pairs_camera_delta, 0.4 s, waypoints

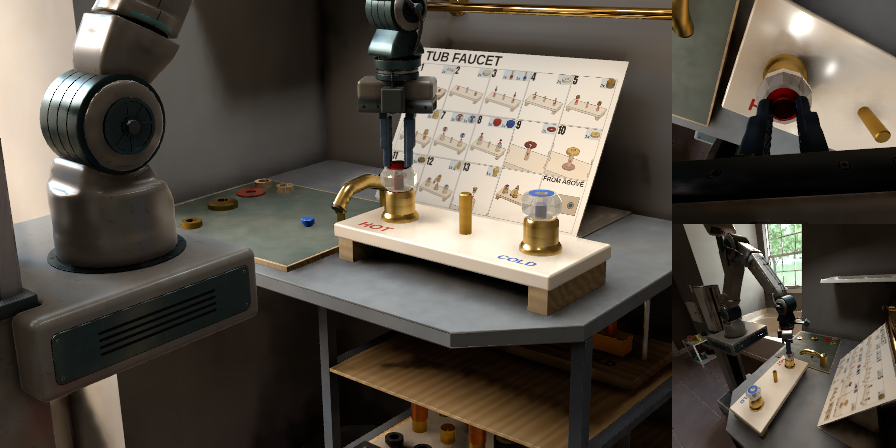R 94 -99 1454, 3 95 31, 97 5 -24, 20. Base. Camera 496, -4 -95 -30

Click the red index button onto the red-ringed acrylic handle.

position x=+1 y=-1 z=+0 rotation rx=+0.3 ry=+0.1 rz=-0.3 grip=+15 | base forward=+0 left=+0 turn_left=+0.0
